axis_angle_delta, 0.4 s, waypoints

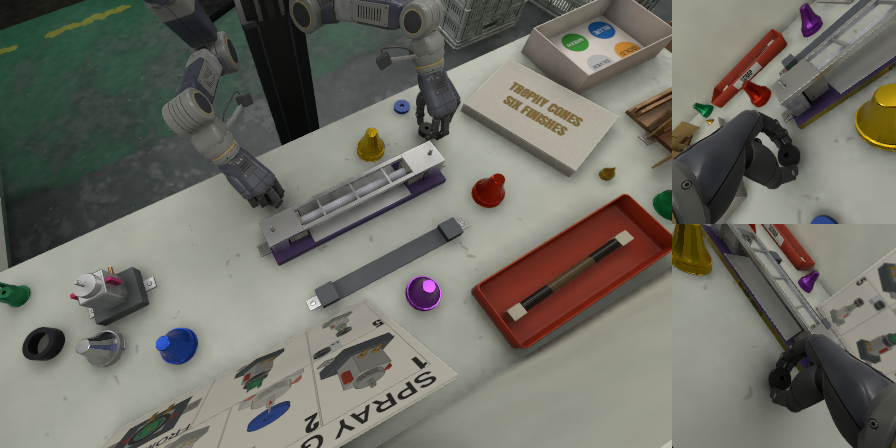R 375 -136 26, 0 0 -100, 82 57 0, 31, tips 15 22 125, 24 67 125, 6 68 125, -10 41 66, -21 39 59. L 326 274 28, 0 0 -100, -98 -17 0, 32, tips 15 -20 125, 24 -67 126, 6 -69 125, -10 -40 66, -21 -39 60. Base. Camera 785 -64 697, -40 7 -92, 30 95 -5

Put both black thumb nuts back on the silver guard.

right position: 0.0 -0.1 4.2; gripper: 1.4; thumb: 0.1 1.5 -0.3; index: -0.1 -0.7 -0.2; middle: 0.0 -0.8 -0.2; ring: 0.0 0.0 -0.4; little: 0.2 0.0 -0.5
left position: 0.4 -0.1 6.3; rotation: 0.23 -0.17 -0.96 0.5; gripper: 1.4; thumb: 0.1 -1.7 -0.3; index: -0.1 0.5 -0.2; middle: -0.1 0.8 -0.2; ring: 0.0 0.0 -0.4; little: 0.1 -0.1 -0.4
base: 0.0 0.0 0.0
